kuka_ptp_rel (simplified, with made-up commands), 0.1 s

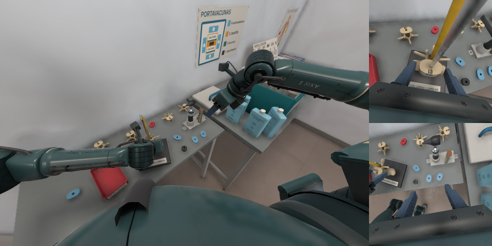R joints 90 73 -83 127 -98 73 30, 429 -246 252, 38 19 -90, 44 -90 -1, 66. L joints 70 24 -100 119 23 -89 -82, 442 32 114, 68 -3 -73, -5 -100 0, 66. Torso joints 394. Base. Camera 106 -24 563, 67 -20 -72, -29 -96 0

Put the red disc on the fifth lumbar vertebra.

R: PTP_REL {A1 -1.33, A2 -3.66, A3 -0.54, A4 -1.67, A5 -2.21, A6 -1.26, A7 0.87}
L: PTP_REL {A1 1.25, A2 1.43, A3 1.28, A4 3.40, A5 2.66, A6 -1.78, A7 -0.63}
